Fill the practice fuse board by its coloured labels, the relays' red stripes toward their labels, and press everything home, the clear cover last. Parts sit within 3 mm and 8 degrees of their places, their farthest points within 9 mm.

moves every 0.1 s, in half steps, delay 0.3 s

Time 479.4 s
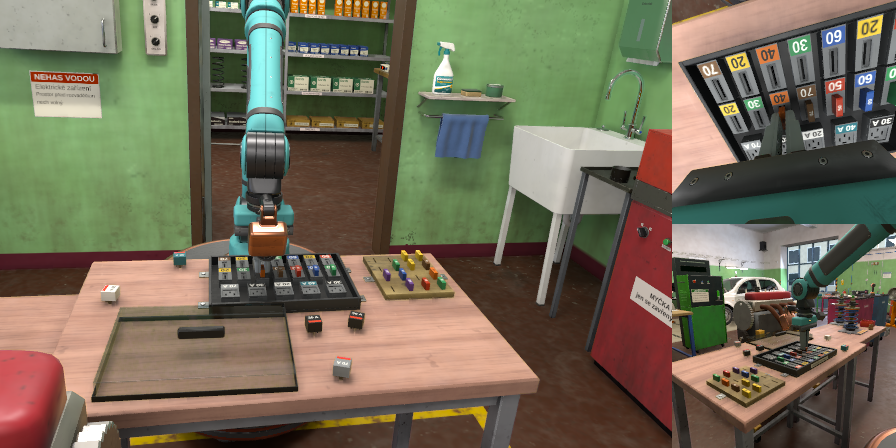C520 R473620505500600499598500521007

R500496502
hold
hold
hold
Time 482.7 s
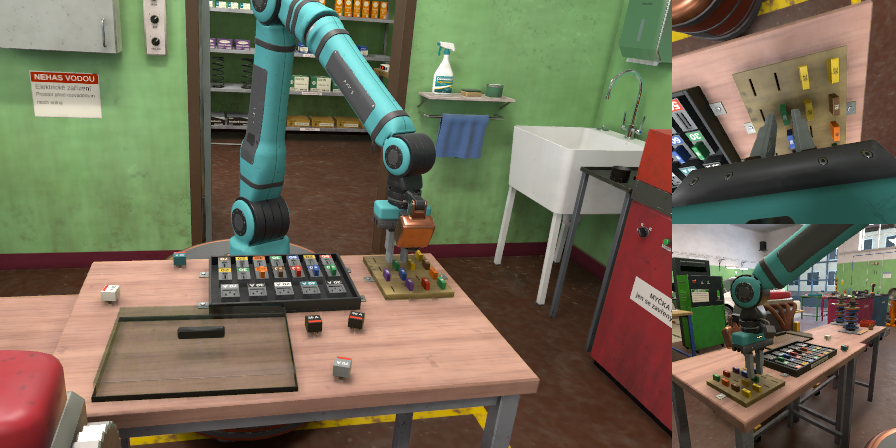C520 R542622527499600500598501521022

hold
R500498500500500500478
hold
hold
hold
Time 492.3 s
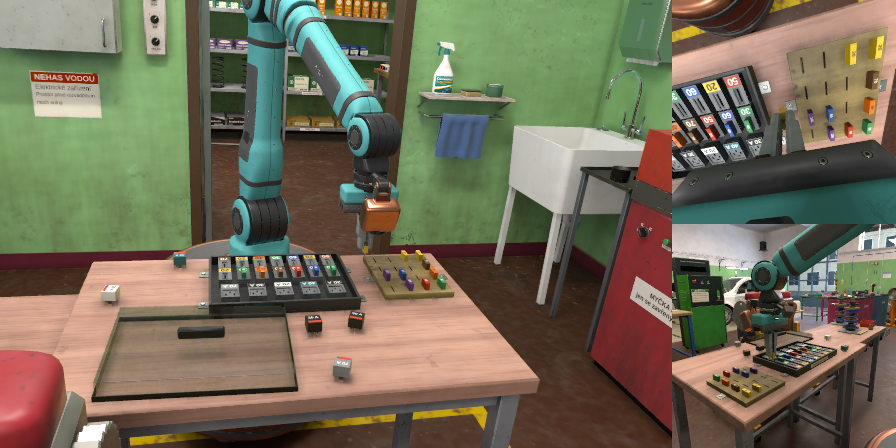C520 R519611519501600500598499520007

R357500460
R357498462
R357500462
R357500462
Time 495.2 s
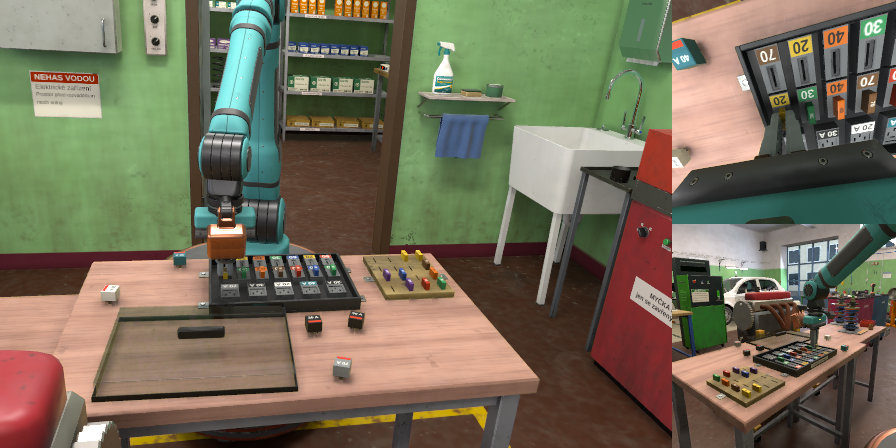C520 R455621501500600499598500521007

hold
hold
hold
R502494502
hold
hold
R502494502500500500515
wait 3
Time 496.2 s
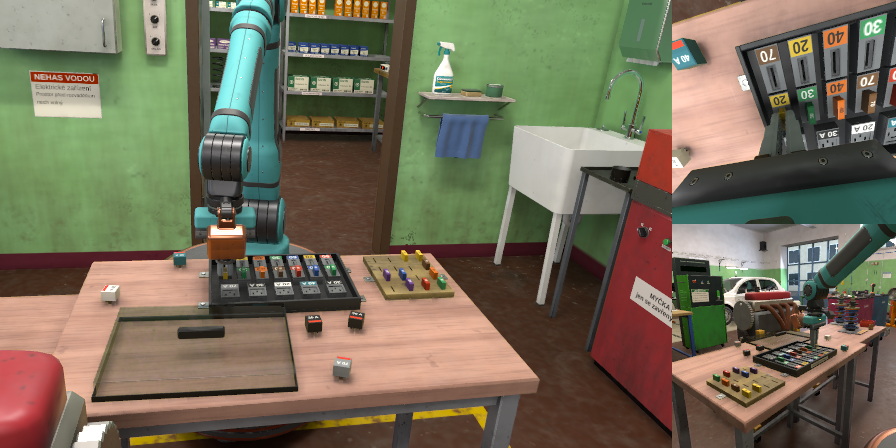C520 R455621501500600500598500520008

R502488502
R504468503
R528452504
R564448505
R605456508
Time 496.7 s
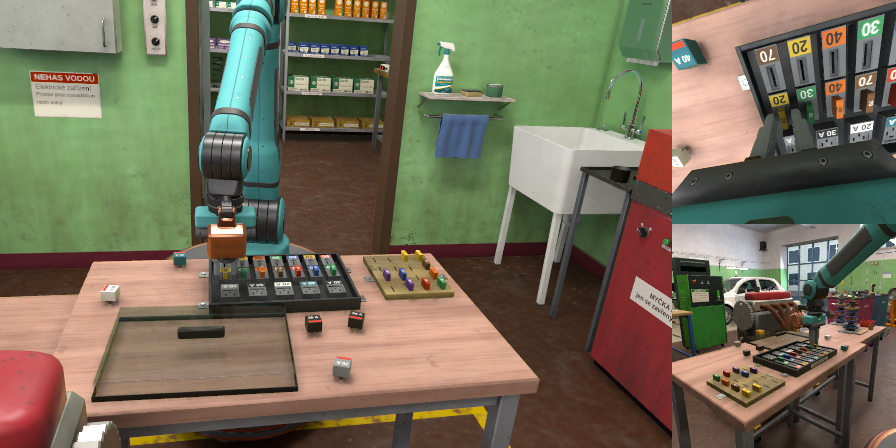C520 R456620501500600500598500521022

R631472509
R643484510
R647492510500500498500
R649496511
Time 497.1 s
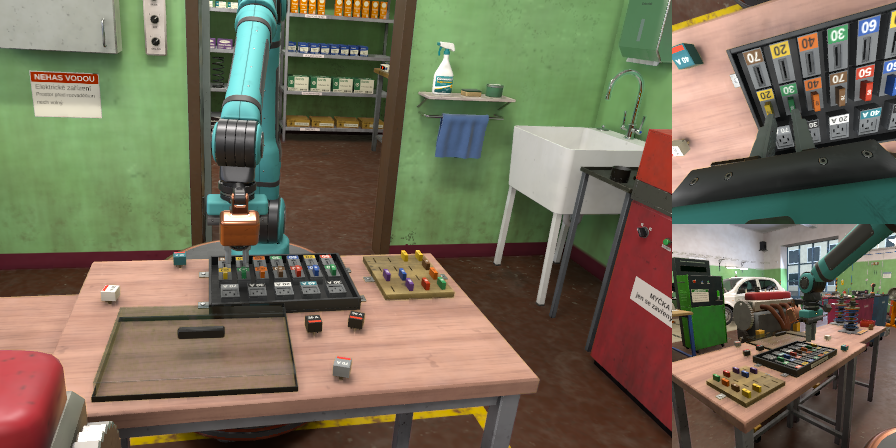C520 R466613502500600500598501521022

R651498511
R651498511
R651498511
R651498511
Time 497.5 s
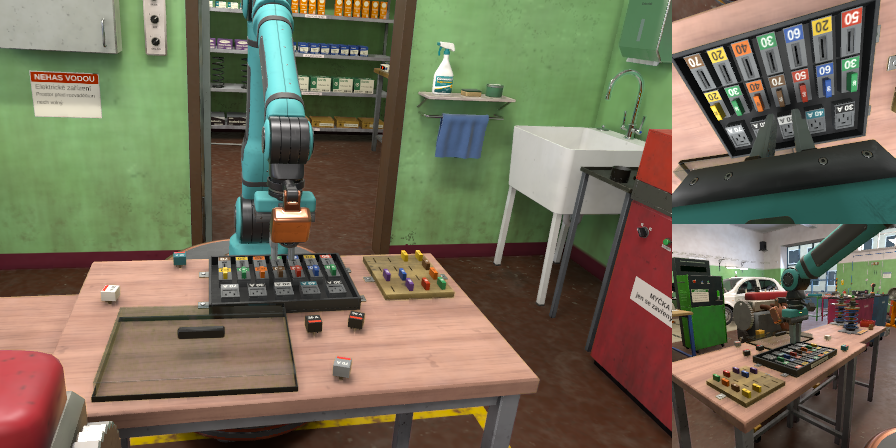C520 R489612503499600500598501521022

R651498511
R651500511
R651500511
R649502511
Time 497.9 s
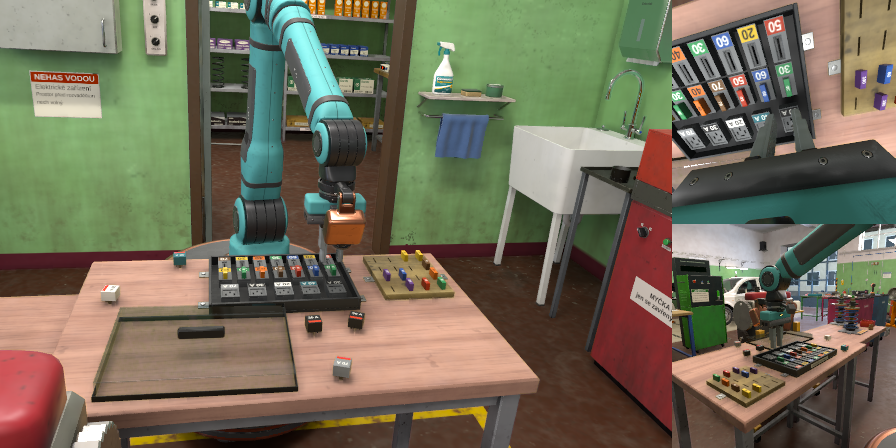C520 R513612504499600500598501521022

R649508509
R637522508
R617542508
R582554507
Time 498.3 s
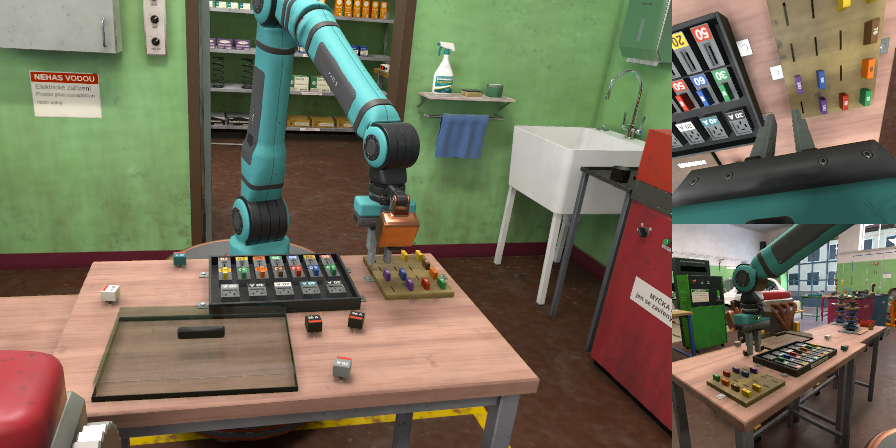C520 R536612506499600500598501521022

R546554504
R520542502
hold
hold
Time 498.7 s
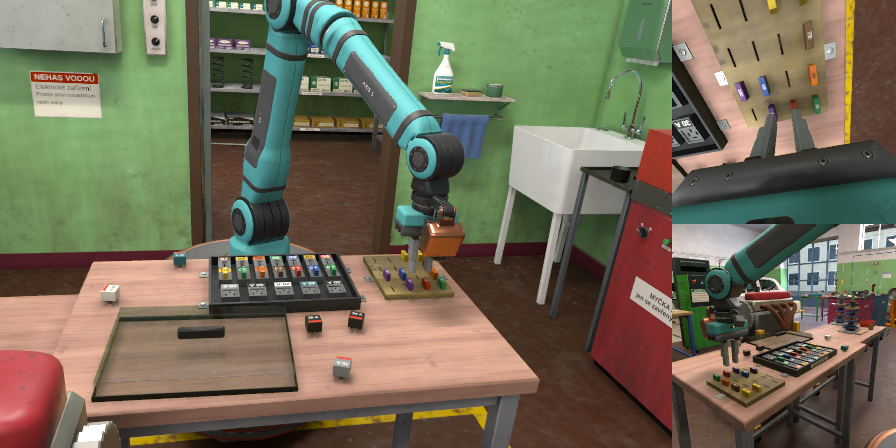C520 R554618507499600500598500521022

R500502500
hold
hold
hold
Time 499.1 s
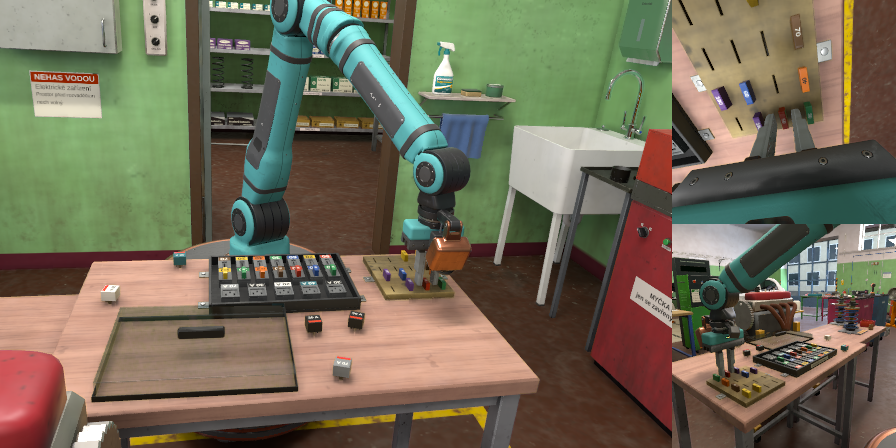C520 R556623507500600500598500521022

hold
R498498502
hold
hold
R498498502500500500478
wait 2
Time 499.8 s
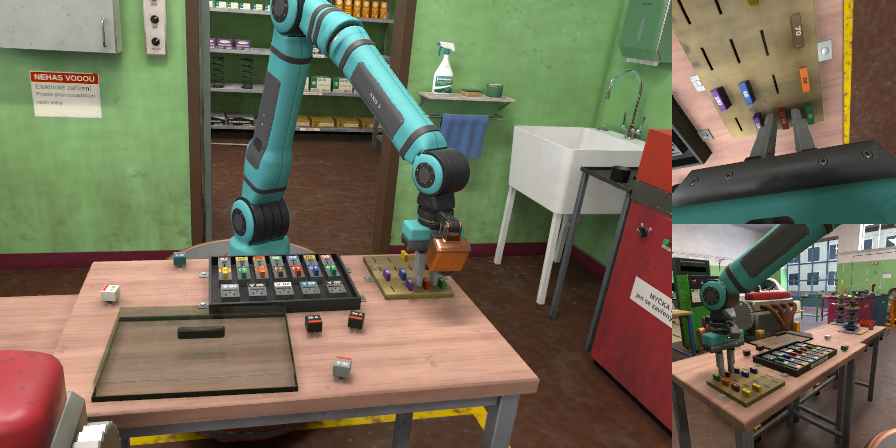C520 R556623507500600500598500521022

R500498500
R500488500
R498468502
R480450508
R447436520
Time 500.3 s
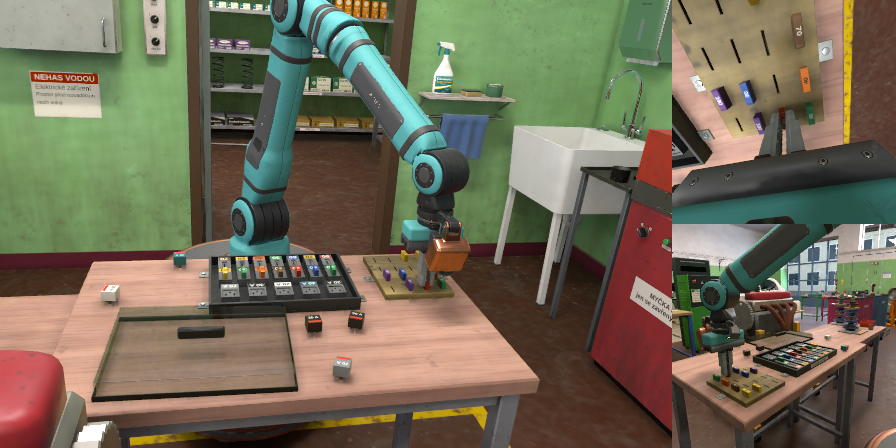C520 R555623507500600500598500520007

R413442533
R387458544
R371476549
R365490551
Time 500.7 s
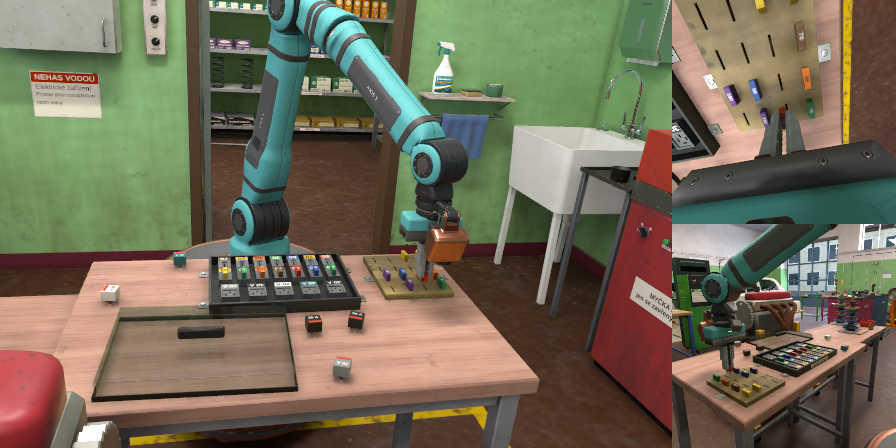C520 R551616508500600500598500520007

R362496553
R362500553
R369502550
R382508545
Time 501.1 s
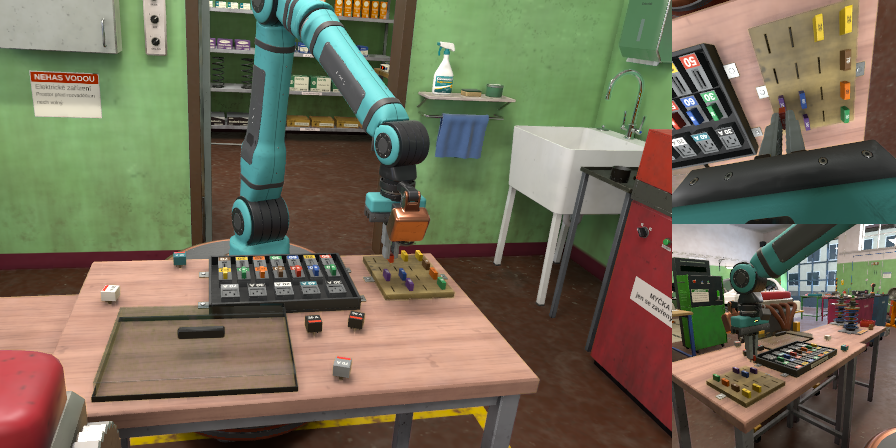C520 R531612515501600500598499520007

R407516536
R440526524
R469528512
hold
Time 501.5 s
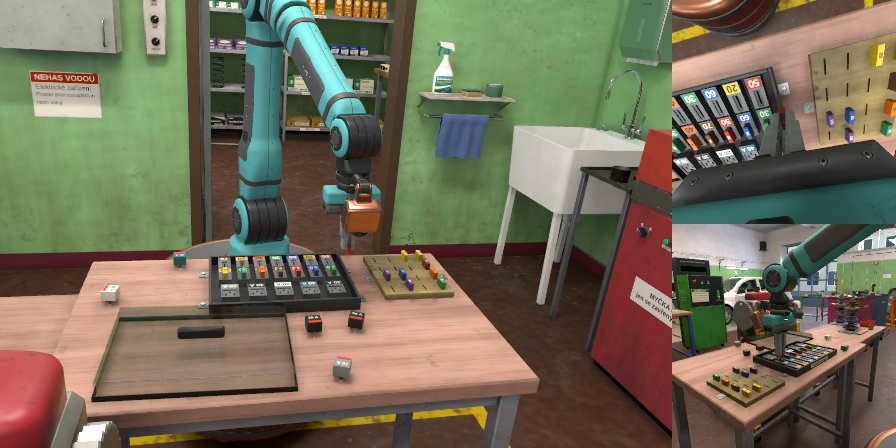C520 R511613523501600500598499520007

hold
hold
hold
R500506502
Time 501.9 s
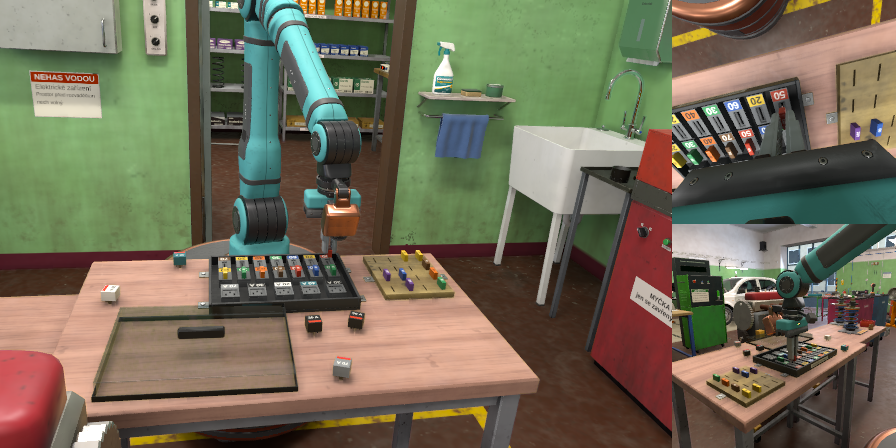C520 R506617525500600500598500521007

R500514502502500500500
R500520502
R500520502
R500516500
R500516500
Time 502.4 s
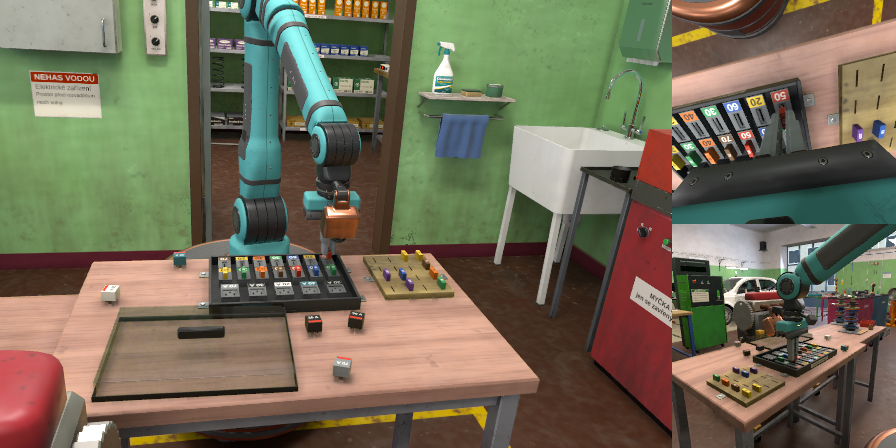C520 R506619525500600501598500521007

R499520504
R498524508
R498528508
R499530506
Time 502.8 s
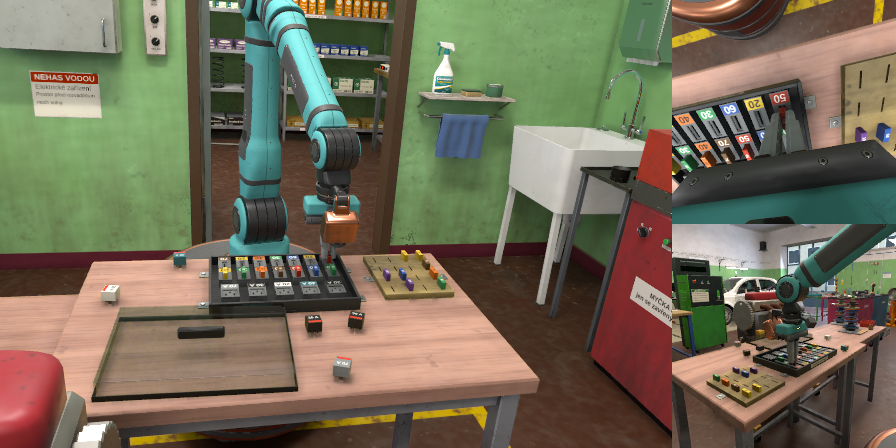C520 R506620525500600501598500521007

R499518504
R500502502
R500498502
hold
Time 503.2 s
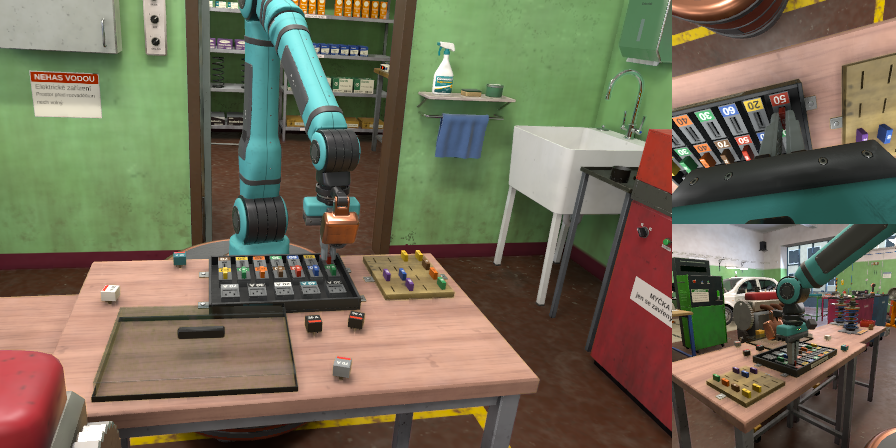C520 R506621525500600500598500521007

hold
hold
R500496502500500500515
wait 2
R500498502
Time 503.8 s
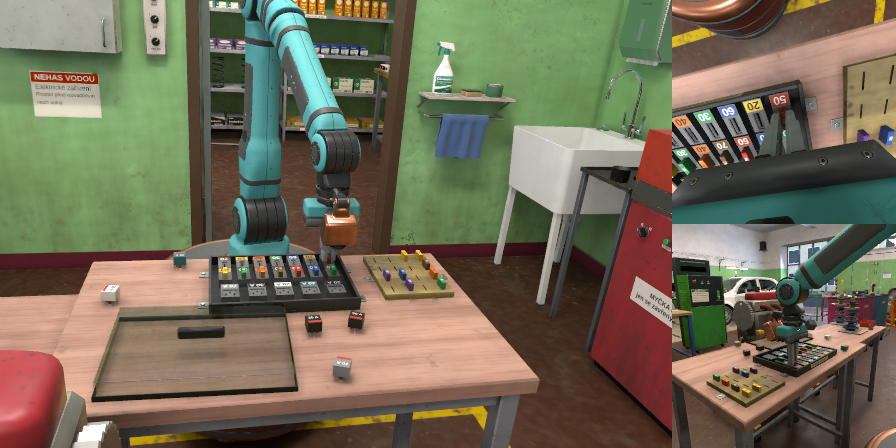C520 R506621525500600501598500521007

R500490502
R502472502
R519456508
R549448518
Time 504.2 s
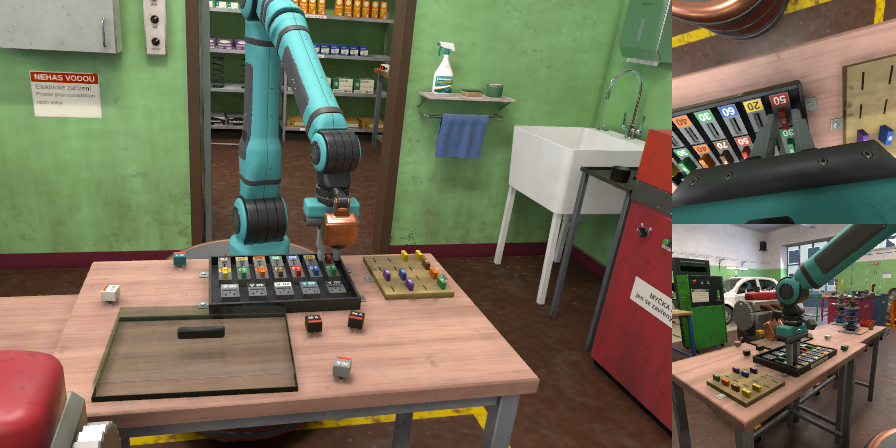C520 R506621525500600501598500521022

R582454529
R609466537
R622482542
R627492545
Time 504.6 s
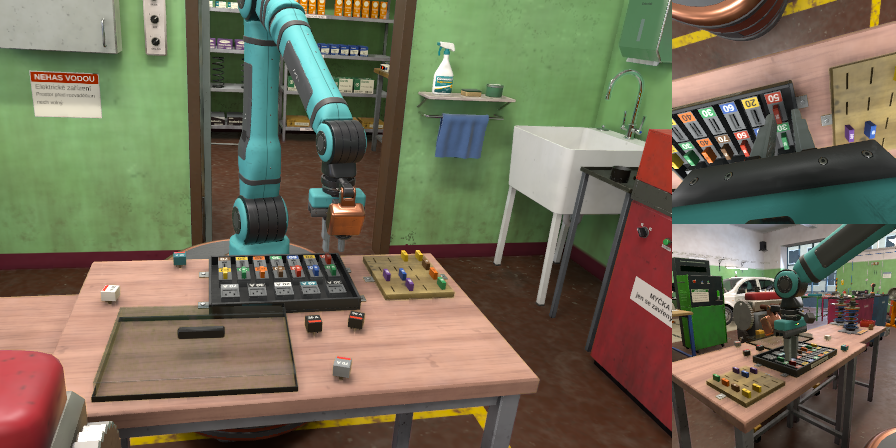C520 R512614527500600501598500521022

R627500545498500498500
R625510545
R612526540
R591544531
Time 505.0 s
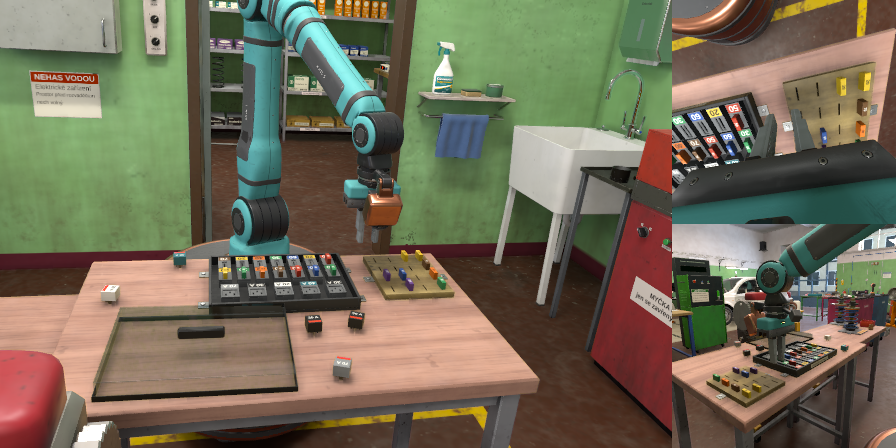C520 R531612534499600500598501521022

R561554523
R532552513
R513538507
hold
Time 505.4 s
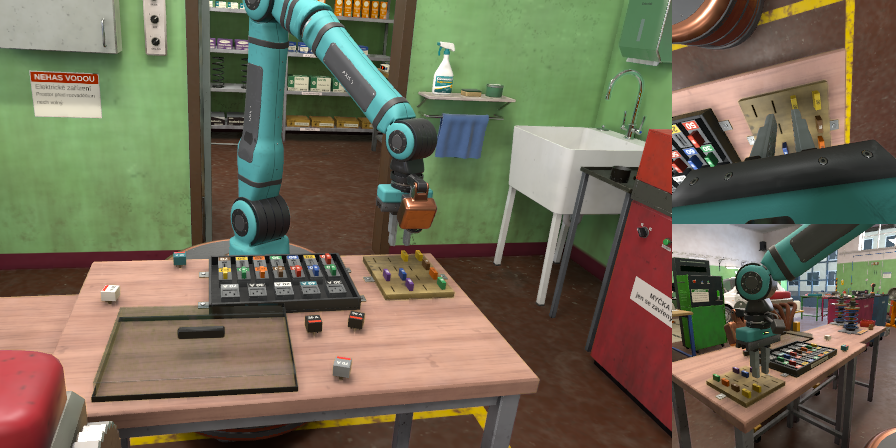C520 R547618539500600500598500521022

R500508502
hold
hold
hold
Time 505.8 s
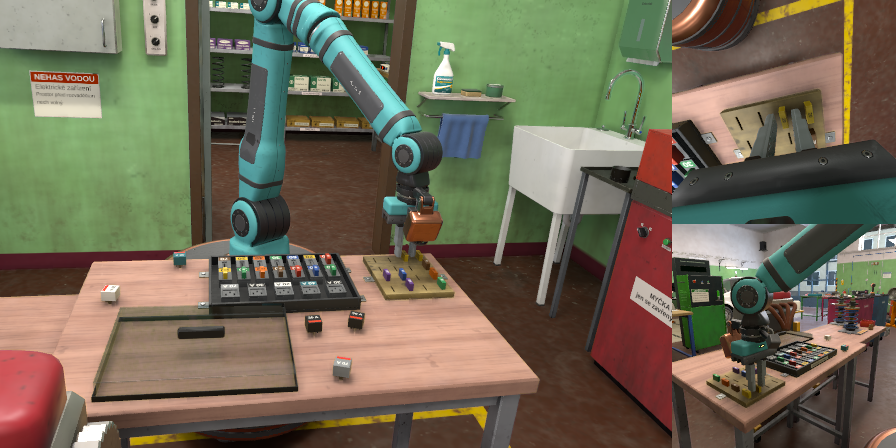C520 R549623540500600500598500521022

R500498500500500500478
hold
hold
hold
R498494502
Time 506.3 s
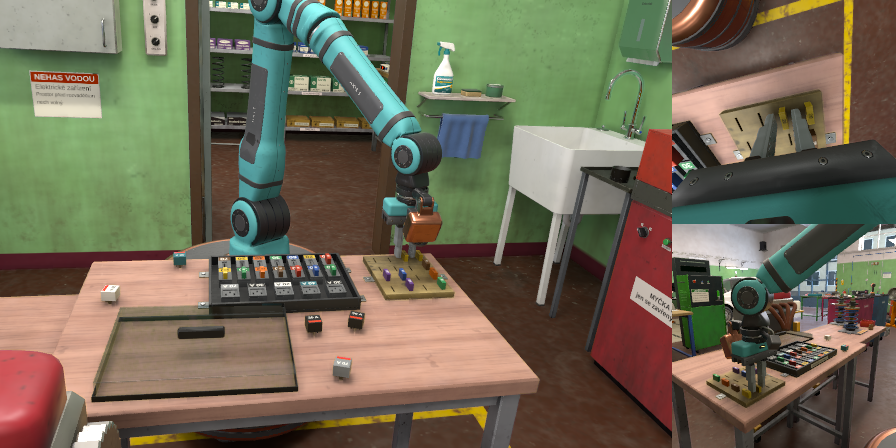C520 R549623540500600500598500521007

R498478502
R492456498
R463438490
R429432477
R394446468
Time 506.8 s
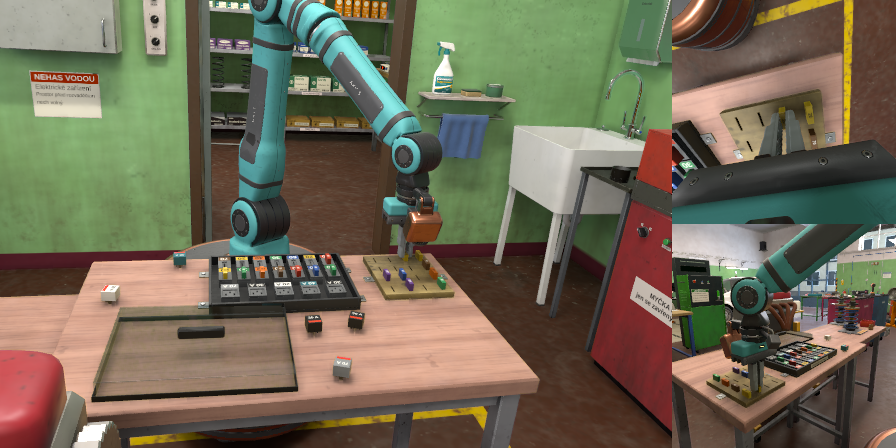C520 R549622540500600500598500521007

R373464461
R362482459
R358492456
R356498456
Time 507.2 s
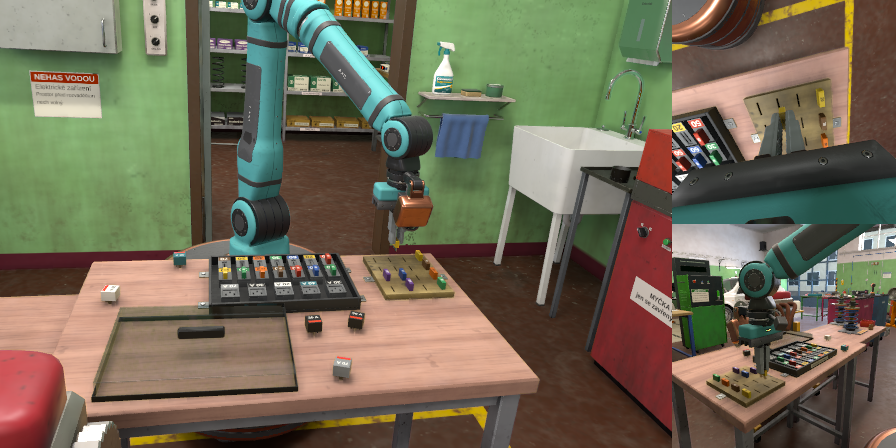C520 R538612536501600500598499521007

R356502458
R365510460
R383518465
R419528477
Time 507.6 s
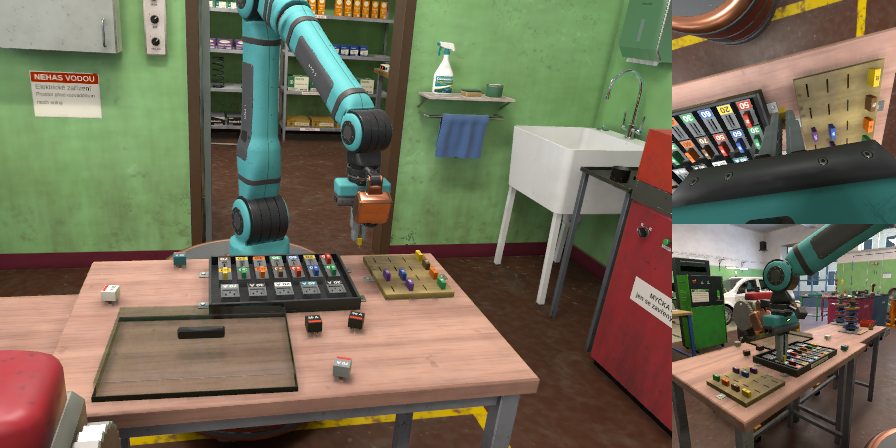C520 R516611529501600500598499520007

R452534486
R479526494
R492516498
hold
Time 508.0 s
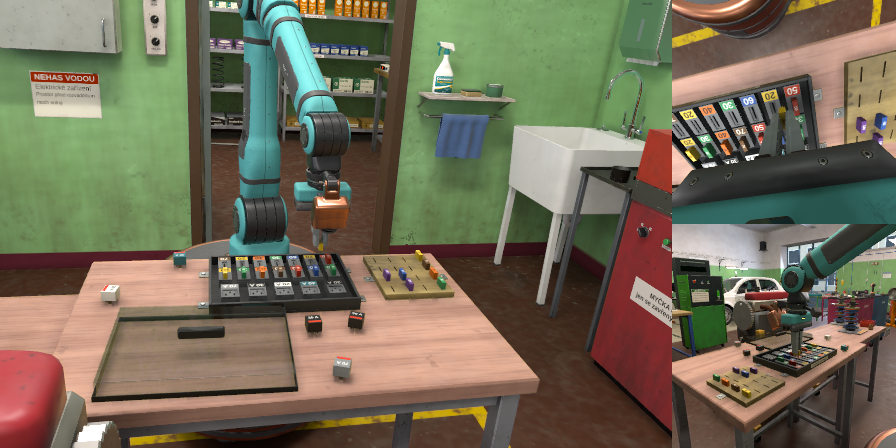C520 R498614524501600500598499520007

hold
hold
R500498502
R500502502
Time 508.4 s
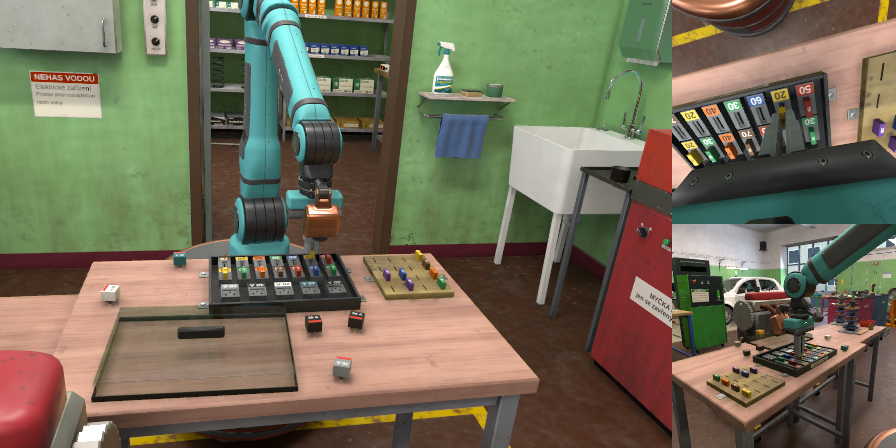C520 R497617523500600500598500521007

R499510504
R500516502
R500520502502500500500
R500518500
R500516498
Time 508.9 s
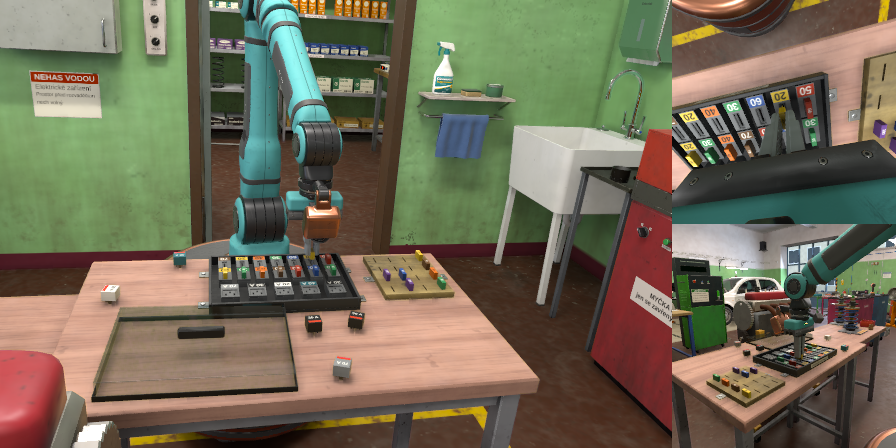C520 R497619523500600500598500521007

R500516500
R499520506
R498524508
R498530508
